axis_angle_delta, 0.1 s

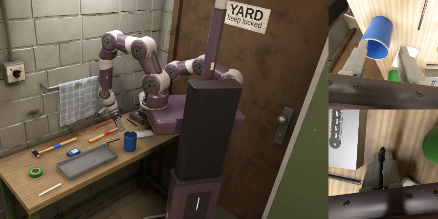R 446 95 35, 30 -26 -92, -65 -76 -1, 9. L 244 312 140, -7 -36 -93, 98 13 -12, 52. Base. Camera -1143 556 1011, 84 -29 -47, -27 -96 11

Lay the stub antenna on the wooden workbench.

right position: -0.6 0.3 -1.6; rotation: 0.72 0.69 -0.03 0.7; gripper: 0.8
left position: -3.9 5.0 -0.3; rotation: 0.71 0.25 0.65 4.6
base: 0.0 0.0 0.0
